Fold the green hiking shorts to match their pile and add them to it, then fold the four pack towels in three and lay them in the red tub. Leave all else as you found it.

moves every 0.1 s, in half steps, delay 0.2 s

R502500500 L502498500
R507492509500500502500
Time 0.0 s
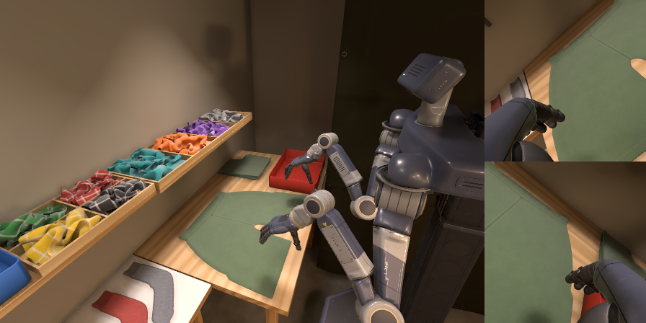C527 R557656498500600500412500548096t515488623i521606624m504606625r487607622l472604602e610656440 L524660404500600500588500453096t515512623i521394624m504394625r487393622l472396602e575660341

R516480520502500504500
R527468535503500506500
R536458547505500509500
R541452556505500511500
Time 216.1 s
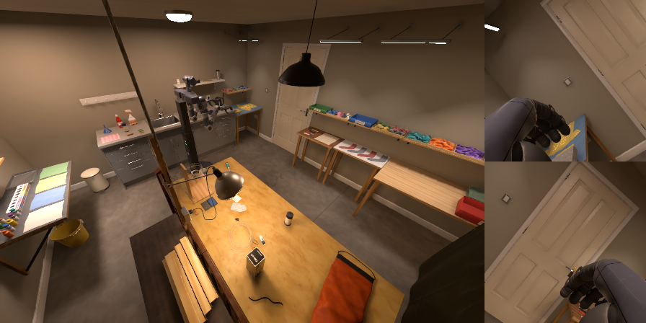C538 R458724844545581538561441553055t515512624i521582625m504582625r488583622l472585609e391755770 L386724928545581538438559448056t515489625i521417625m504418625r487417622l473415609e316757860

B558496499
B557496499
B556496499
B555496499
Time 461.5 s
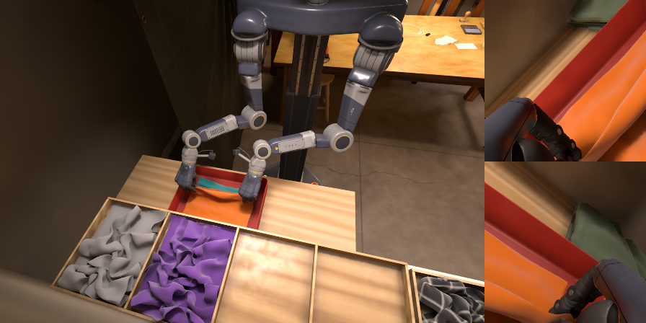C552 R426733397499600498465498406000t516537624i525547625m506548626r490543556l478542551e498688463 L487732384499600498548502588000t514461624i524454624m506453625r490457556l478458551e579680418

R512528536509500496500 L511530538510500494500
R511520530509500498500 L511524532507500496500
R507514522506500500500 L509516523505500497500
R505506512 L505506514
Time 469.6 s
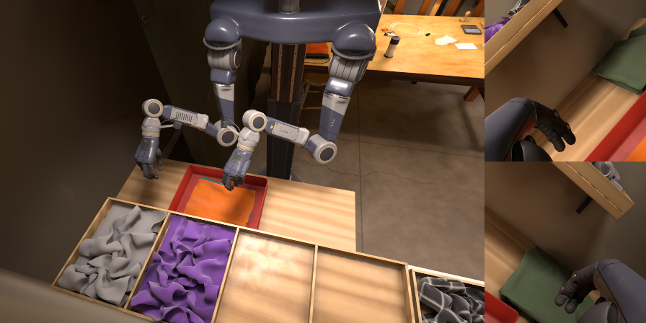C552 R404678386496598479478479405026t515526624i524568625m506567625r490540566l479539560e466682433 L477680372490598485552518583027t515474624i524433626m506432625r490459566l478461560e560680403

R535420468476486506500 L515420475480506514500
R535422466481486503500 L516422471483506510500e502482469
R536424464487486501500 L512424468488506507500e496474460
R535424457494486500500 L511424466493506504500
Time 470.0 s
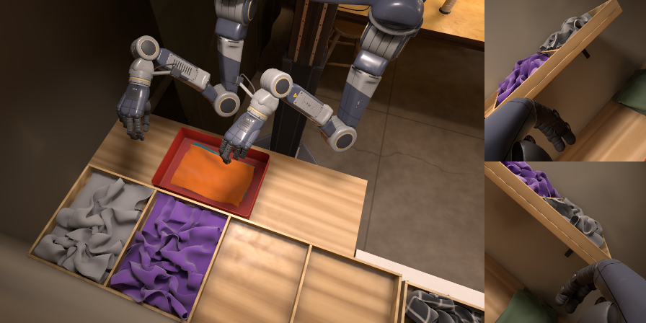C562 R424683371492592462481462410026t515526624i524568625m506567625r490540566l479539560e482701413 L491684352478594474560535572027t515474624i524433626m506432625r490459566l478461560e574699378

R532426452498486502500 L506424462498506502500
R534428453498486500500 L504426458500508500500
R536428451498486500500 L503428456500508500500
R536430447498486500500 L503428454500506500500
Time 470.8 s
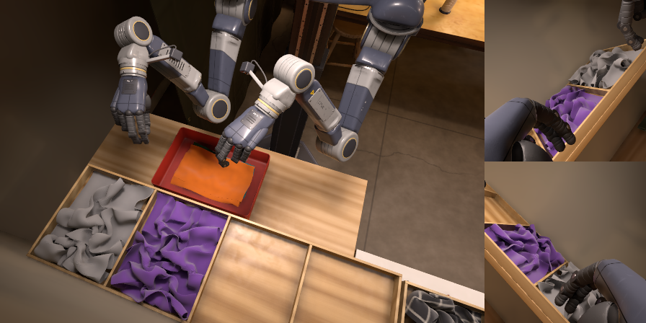C562 R439652347501591458501458409026t515526624i524568625m506567625r490540566l479539560e475681393 L491653332474593474567537564027t515474624i524433626m506432625r490459566l478461560e566679359

R527472429520486503500 L490470432512508488500
R521478426524486504500 L484478431515508482500
R517482426526486504500 L484482431515506480500
R513488431525488506500 L484488435515506482500
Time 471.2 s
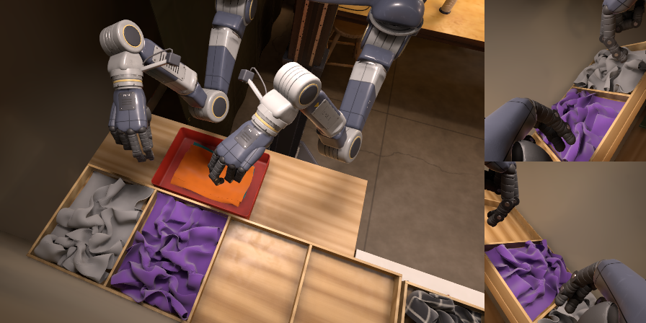C562 R445646330503596472513472405026t515526624i524568625m506567625r490540566l479539560e473668385 L489646316482597484575524562027t515474624i524433626m506432625r490459566l478461560e562665351

R509492439521490505500 L485492441513506484500
R507494453516492502500 L487494453510504487500
R507496471510496502500 L492496471505502491500
R504498488 L498498490
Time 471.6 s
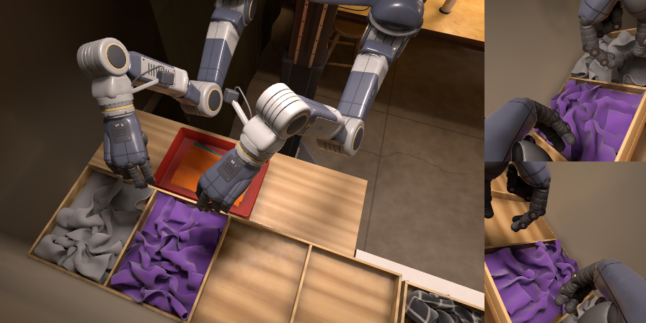C562 R447644317502599490522490403026t515526624i524568625m506567625r490540566l479539560e471655381 L485644303494600496579507560027t515474624i524433626m506432625r490459566l478461560e557649348

L502500500500500500500
R502498502
hold
hold
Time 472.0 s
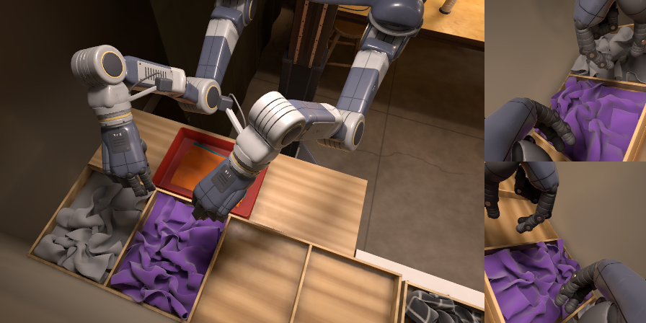C562 R447644315502600491522491403026t515526624i524568625m506567625r490540566l479539560e470653381 L485644301496600497580505560027t515474624i524433626m506432625r490459566l478461560e557646348

hold
hold
L501498504
R501498504
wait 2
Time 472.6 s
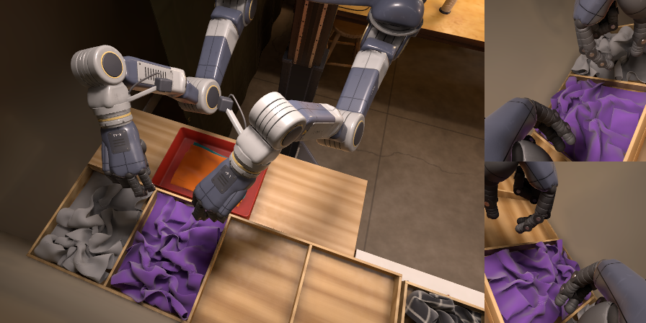C562 R447644315502600491522491403026t515526624i524568625m506567625r490540566l479539560e470653381 L485644301496600497580505560027t515474624i524433626m506432625r490459566l478461560e557646349

L502500502
Rt500502500i500497500m500498500 Lt500503501i500497500m500497501
R501500494500502498500t500507499i499496499m500497499 L502502500500496500500
R498502486501504496500t500501500i500498500m500499500 L501502496502492502500t500502500m500497500
R496506475503506494500t500508498i500495499m500496499r500500499l500500499 L497508491505490505500
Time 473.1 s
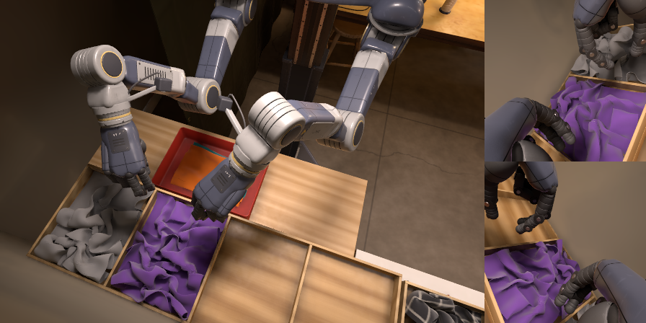C562 R447644314502600491521491403021t515529624i524565625m506566625r490540566l479539560e470653381 L485645301496600497579505561031t515476625i524430626m506430626r490459566l478461560e556647349

R493512467503510492500t500499501i500500501m500500501r500500501l500499500 L496512489507486505500
R494516463501514492500t500507498i500497499m500497499r500500499l500500499 L496518489507482507500
R494520463502514490500t500497501i500501501m500501501r500500501l500500501 L496522489507480507500
R495524465502514490500i500501500 L496526489509478507500
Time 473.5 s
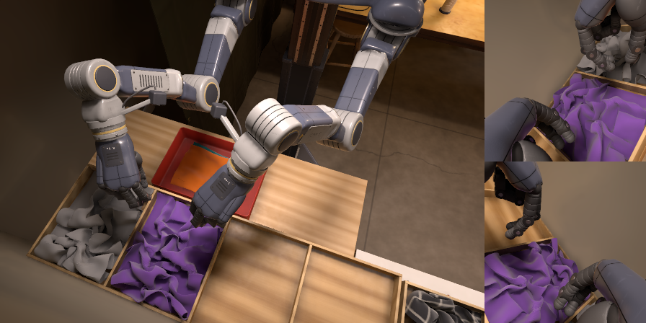C562 R445647307507599493514492401016t515533624i523563625m506564625r490540566l479539559e470650380 L483648299492600501572505569032t515477624i524430626m506429625r490459566l478461560e556648349

R497526469502514490500 L496530489509478507500
R498530471501514492500 L495534491507480507500
R498536473501512494500 L495536493505480507500
R501540480501510494500 L497538495503478507500
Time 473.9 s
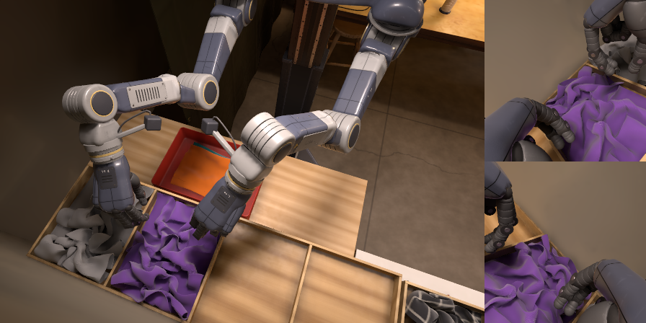C562 R444653299514599494503494400018t515530624i523564625m506564626r490540566l479539560e469649380 L481655296486599506559504580032t515477624i524430626m506429625r490459566l478461560e556652350

R502540486501508494500 L496540497503480505500
R503532490501506496500 L498536500503484505500
R503524494500506498500 L498528502501488504500e506516501
R504512499 L500516502
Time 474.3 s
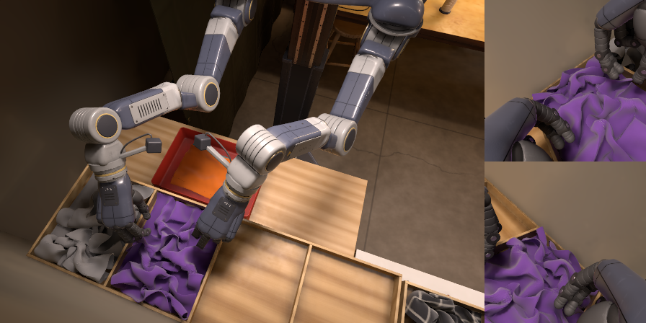C562 R444662295518598494496495400019t515530624i523564625m506564626r490540566l479539560e470651380 L480663295481598506547503588032t515477624i524430626m506429625r490459566l478461560e556658352

R504504503 L504504501500498500500
L504500503
hold
hold
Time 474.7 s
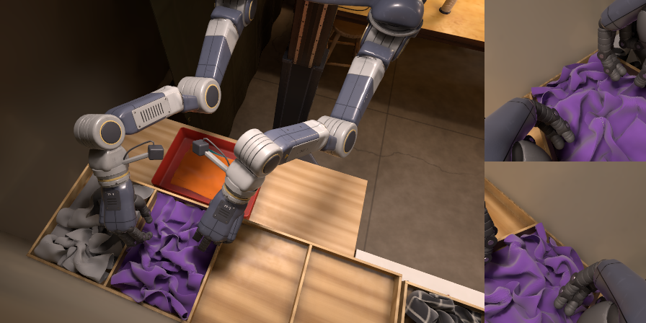C562 R444664295519598494495495400019t515530624i523564625m506564626r490540566l479539560e470653381 L479665295480598506544504590032t515477624i524430626m506429625r490459566l478461560e557659352

hold
R501514496 L502514500
R501532492 L502532500
R501542494 L502538500
R502540498 L504534501
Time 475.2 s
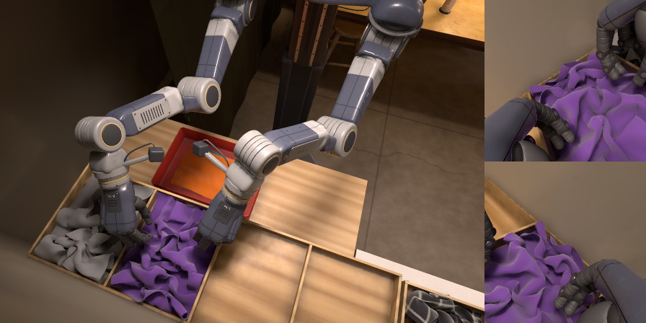C562 R444668293519598494495495400019t515530624i523564625m506564626r490540566l479539560e470654381 L479669294480598506544504590032t515477624i524430626m506429625r490459566l478461560e557661352

R503524505 L504520503
R503506505
hold
hold
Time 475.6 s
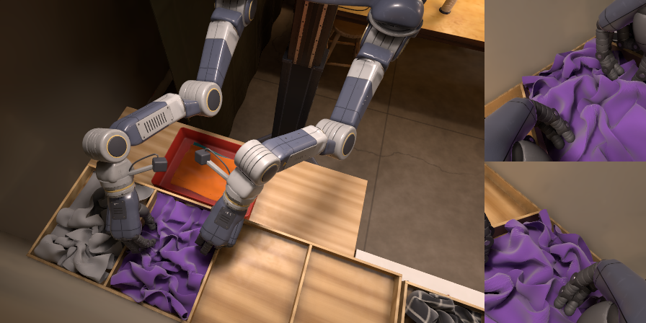C562 R444674293519598494495495400019t515530624i523564625m506564626r490540566l479539560e471657382 L479674294480598506544504590032t515477624i524430626m506429625r490459566l478461560e558665353

hold
Rt500503500i500497500m500496500 Lt500497500i500504500m500503500
Rt500505500i500495500m500494500 Lt500495500i500506500m500505500
Li500506500m500505500
Rt500504500i500495500m500494500 Lt500496500i500506500m500505500
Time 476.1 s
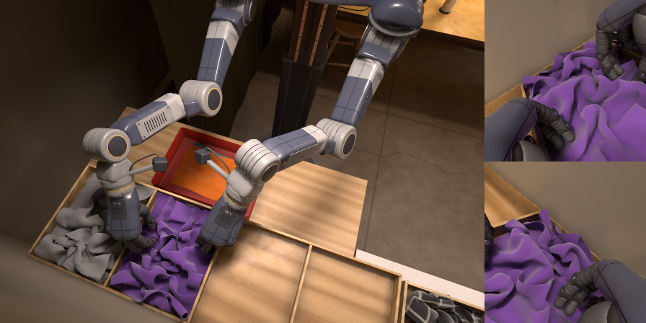C562 R444674293519598494495495400016t515532624i524562625m506562626r490540566l479539560e471657382 L479674294480598506544504590029t515475624i524432626m506430625r490459566l478461560e558665353

Rt500504500i500495500m500494500 Lt500496500i500506500m500505500
Rt500504500i500495500m500494500 Lt500496500i500506500m500505500
Rt499504500i500495500m500494499 Lt500496500i500506500m500505500
Rt499505500i500494500m500494500 Lt500496500i500507500m500505500
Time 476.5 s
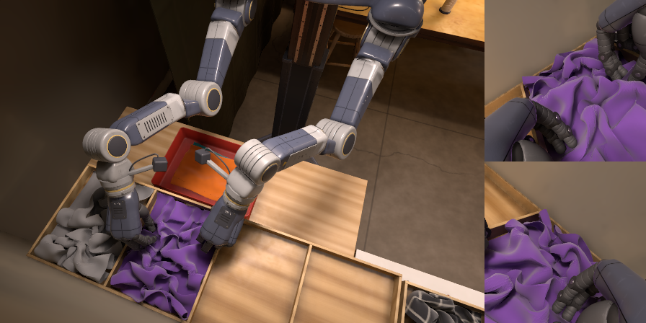C562 R444674293519598494495495400003t516537624i524556626m506555626r490540566l479539560e471657382 L479674294480598506544504590017t515470624i524439626m506437625r490459566l478461560e558664353

Ri500493499m500494499 Lt500496500i500507499m500505500
Rt500504499m500496499 Lt500495500i500508499m500506500
Rt501521493i497489496m498490494r500500498l500500499 Lt500494500i499508499m500506500
Rt503537483i494483492m497482489r500500497l501500497 Lt500493499i499507498m500507499
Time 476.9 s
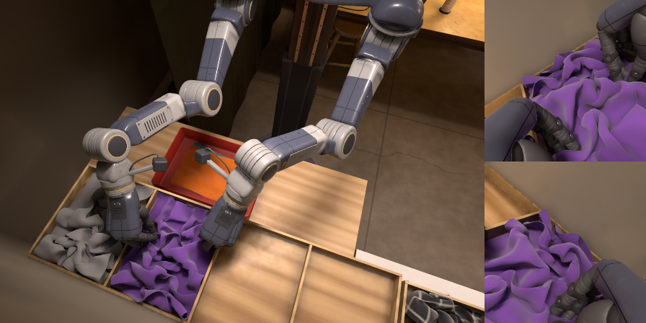C562 R444674293519598494495495400001t515536626i525552626m507552627r490540566l479539560e471657382 L479674294480598506544504590009t515468625i524446626m506442626r490459566l478461560e558664353

Rt506548472i492476488m497476484r500500497 Lt500497499m500507499
Ri491477488m497475483r500500497l501501497 Lm500507499
Rr500500497l501500497 Lt500494499m500505499
Rr500500497l500500498 Lt502478493i498506497m499508495r500500499l501500499
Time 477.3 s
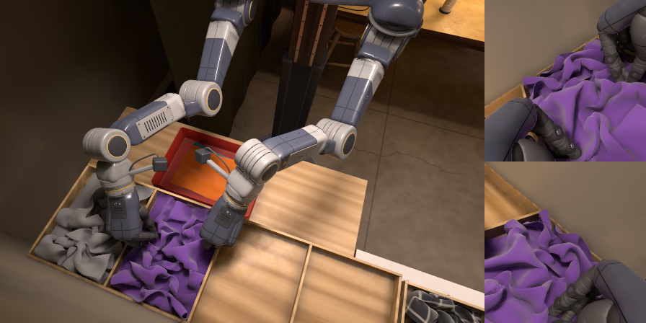C562 R444674293519598494495495400000t516537626i525551626m507552627r490540563l479539557e471657382 L479674294480598506544504590003t514469626i523454624m507447627r490459566l478461560e558664353

Rr500500497l500500498 Lt505462484i495513494m498515490r500500497l501500497
Rt506548471r500500497l500500498 Lt507451472i492519489m497521485
Rl500501498 Lt507452473r500500497l501500497
Rr500501498l500501498 Li492519489r500500497l501500497
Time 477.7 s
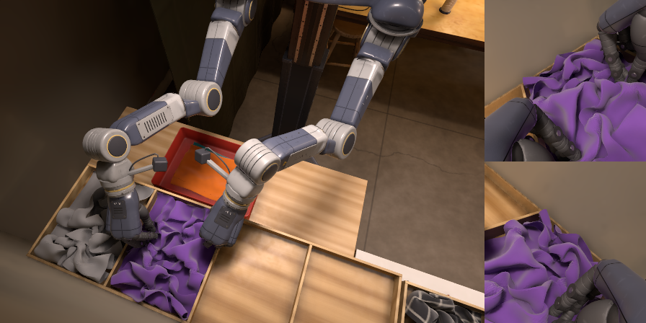C562 R444674293519598494495495400000t516537626i525551626m507552627r490540560l479539554e471657382 L479674294480598506544504590000t514468625i524455624m506450625r490459564l479461558e558664353

Ri491476488 Lm498519487
Rr499501499l500501499 Lm498520487r500500497l500500498
Rr499501499l500501499 Lt507453474l500500498
R504496503 L504500501r500499497
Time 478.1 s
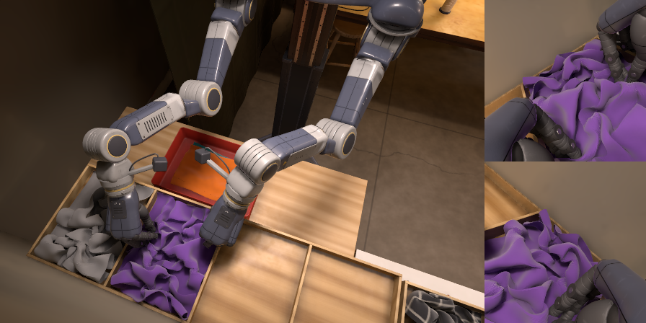C562 R444674293519598494495495400000t516537626i525551626m507552627r490541557l479541552e471657382 L479674294480598506544504590000t514466625i524453624m506450625r490460560l479461554e558664353

R504486503496500501500r500501499l500501499 L506488501496502499500l500499498
R505472505493500503500r500501499 L510472500492502501500
R507456509489502506500r500502499 L514454498488504502500r499499498l500499499
R508444511487502508500 L518440499484506502500l500499499
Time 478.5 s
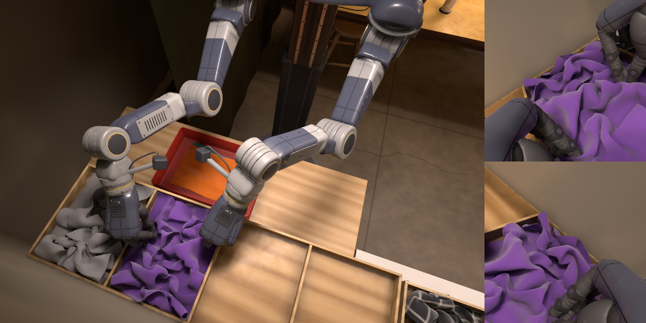C562 R444671293518598492495492400000t516537626i525551626m507552627r490542556l478542551e471657381 L480671294480598503545506589000t515465625i524453625m506451625r490459557l479460552e559664353

R510436514485502508500 L522430499480508501500r499499499
R510430514483504507500e515496494 L523426497480508501500r500499499l500499500
R512430516482504509500 L525426496480506501500l500499500
R511432518482504509500 L527428496479506503500
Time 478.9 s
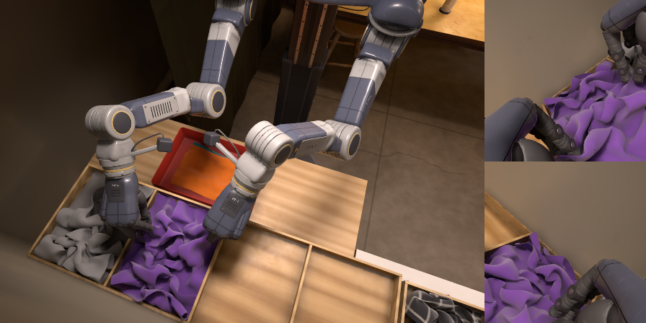C562 R445657295511597479493480402000t516537626i525551626m507552627r490543556l478542551e475659381 L484657292479597491549519585000t515465625i524452625m506451625r490458556l478459551e561661350

R513434520483504507500 L531428499479504505500
R514434524483504507500m496474483 L532428501481502507500
R516436529481506507500 L536430505483502507500
R518436529481506507500 L537432508483502505500
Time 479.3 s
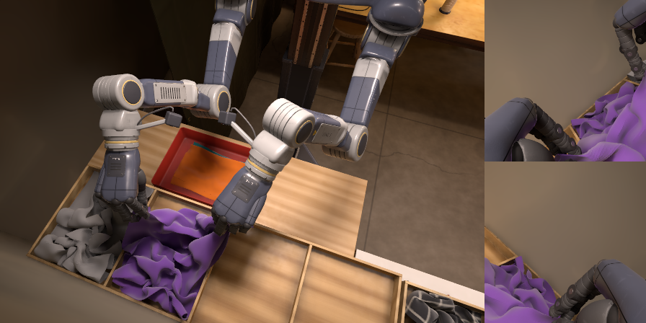C562 R447642298504594466492466406000t516537626i525551626m507552627r490543556l478542551e477660381 L490641291475594476551534579000t515465625i524452625m506451625r490457556l478458551e564659348

R520436529483504507500 L537432510481502505500
R519436531483504507500 L539432510481502507500e522488487
R519438531481506507500 L537432510481502507500e522486487
R519438531481506507500 L535432511481500505500e518482489
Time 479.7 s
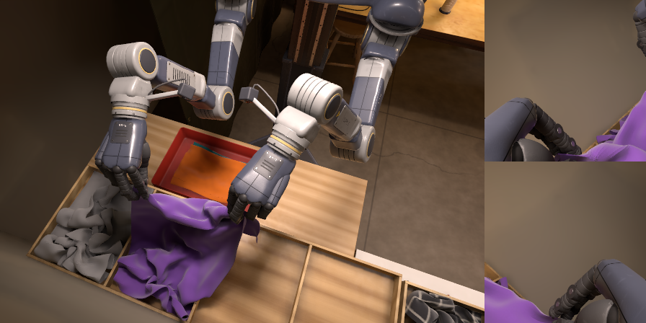C562 R451628304497588453490452413000t516537626i525551626m507552628r490543556l478542551e480660380 L498625292470588463550547572000t515464625i524452625m506451625r490457556l478458551e568656345

R520438529483502505500 L532430515483500507500
R518438529483500503500 L530430515484500510500
R518438529484502502500 L528430516486500510500
R520438529484502502500e513480492 L528430518486500510500
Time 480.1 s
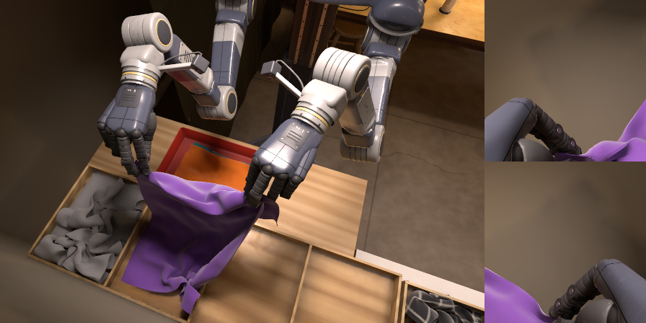C562 R455614310492580441490440420000t516537626i525551626m507552628r490543556l478542551e482659379 L505610294465581452547559565000t515464625i524452625m506451625r490457556l478458551e571652343

R522438530483500503500 L530430519486500512500
R520438529483500503500 L529432521486500512500
R520442527484500502500 L525434520486500510500
R518448527486500502500 L523440520487500508500
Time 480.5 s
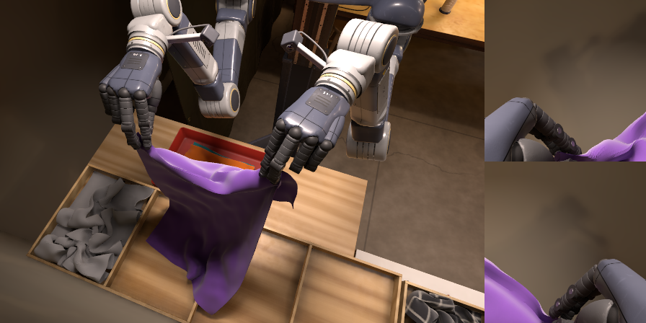C562 R459600316490572431491430429000t516537626i525551626m507552628r490543556l478542551e484654378 L511594297459572444542570558000t515464625i524452625m506451625r490457556l478458551e573647342

R515458523488502502500 L518452517489500506500
R512468516490502500500 L512464514491500505500
R507482509 L507480509495500503500
hold
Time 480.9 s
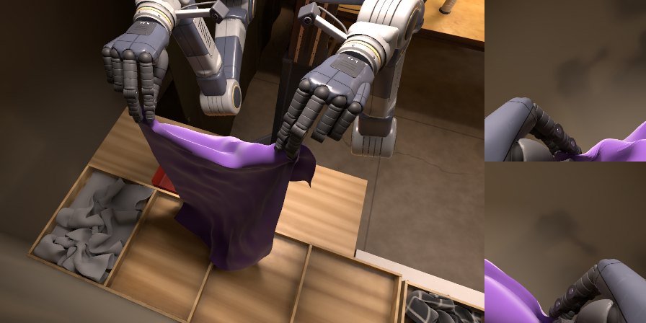C562 R462590320489565425491424436000t516537626i525551626m507552628r490543556l478542551e485651377 L514583300455565438538576552000t515464625i524452625m506451625r490457556l478458551e573643341

L500498502
hold
hold
R501498504
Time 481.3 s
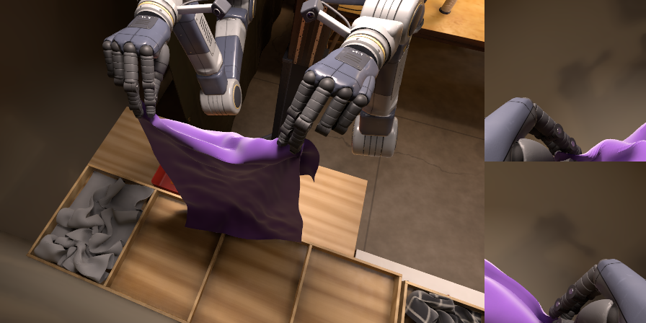C562 R462590320489564424491424436000t516537626i525551626m507552628r490543556l478542551e485651377 L515582300455564438538577552000t515464625i524452625m506451625r490457556l478458551e573642341

L501498506
R501498506
hold
hold
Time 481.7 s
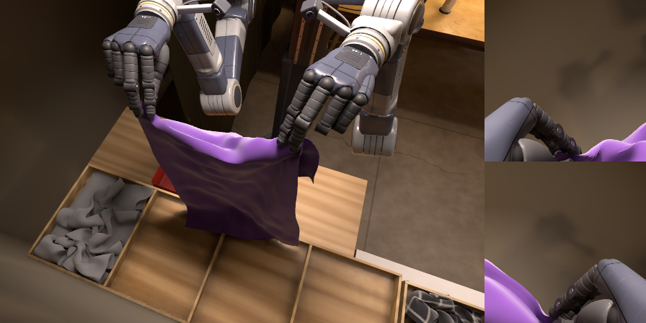C562 R462589320489564424491424436000t516537626i525551626m507552628r490543556l478542551e485650377 L515582301455564438538577552000t515464625i524452625m506451625r490457556l478458551e573642341

hold
hold
hold
hold
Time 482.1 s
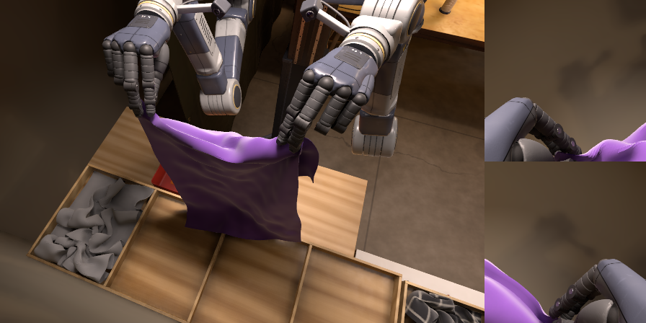C562 R462589320489564424491424436000t516537626i525551626m507552628r490543556l478542551e485650377 L514582301455564438538577552000t515464625i524452625m506451625r490457556l478458551e573642341

hold
hold
B497504500
B489514500
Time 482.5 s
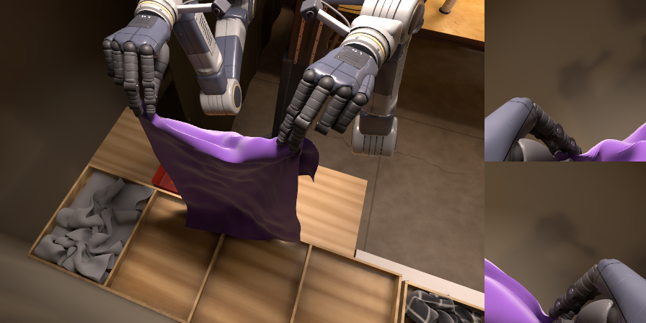C562 R462589320489564424491424436000t516537626i525551626m507552628r490543556l478542551e485650377 L514582301455564438538577552000t515464625i524452625m506451625r490457556l478458551e573642341

B479525500
B472534500
B469537500
B472534500
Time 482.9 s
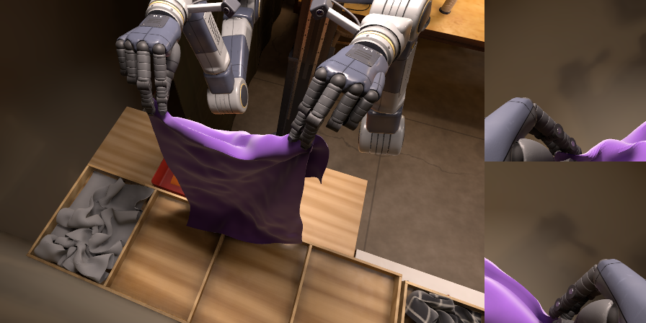C562 R472590324489565424490424436000t516537626i525550626m507552628r490543556l478542551e497650381 L525582305455565438538576552000t515464625i524452625m506451625r490457556l478458551e585642345

B479525500
B490512500
hold
hold
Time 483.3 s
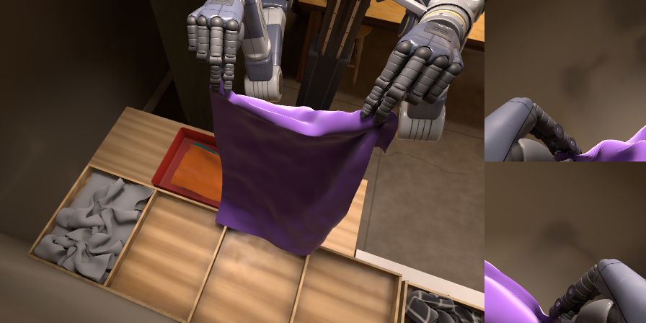C562 R492588330488564424492423436000t516537626i525550626m507552628r490543556l478542551e511651386 L544581311454564438537577552000t515464625i524452625m506451625r490457556l478458551e599642350

hold
hold
hold
hold
